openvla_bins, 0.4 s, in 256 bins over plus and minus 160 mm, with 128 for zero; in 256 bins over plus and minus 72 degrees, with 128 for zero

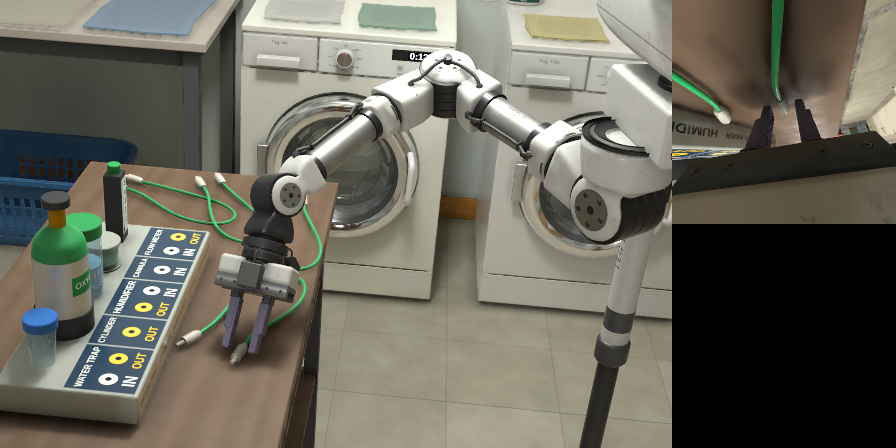R -137 172 1557, -23 96 -16, 95 19 -25, 30. Base. Camera 1735, 5 -89 -46

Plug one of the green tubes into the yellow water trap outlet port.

128 131 130 128 128 128 0 128 128 128
